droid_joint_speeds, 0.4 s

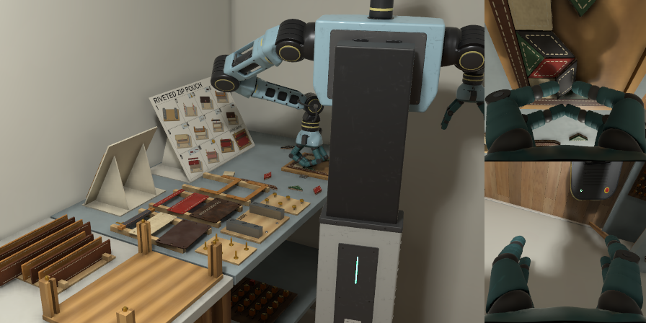R joints 29 86 -42 142 78 -86 -35, 304 -275 195, 0 0 -100, 0 100 0, 112, tips 19 -66 131, 19 66 131, -19 66 131, -19 -66 131. L joints 36 61 -82 122 -130 75 -39, 278 213 12, -9 2 -100, -26 -97 0, 14, tips 19 15 109, 19 -15 109, -19 -6 108, -19 6 108. Torso joints 842. Base. Camera -1571 -73 739, 90 25 -35, 27 -96 0

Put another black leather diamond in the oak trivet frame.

[0.00, 0.00, 0.00, 0.00, 0.00, 0.00, 0.00, 0.00, 0.000, 0.000, 0.000, 0.000, 0.000, 0.000, 0.000, 0.000, 0.000, 0.000, 0.000, 0.000, -0.01, 0.00, -0.01, -0.02, -0.01, -0.02, -0.03, 1.00, 0.000, 0.000, 0.000, 0.000, 0.000, 0.000, 0.000, 0.000, 0.000, 0.000, 0.000, 0.000, 0.000, 0.000, 0.000, 0.000]
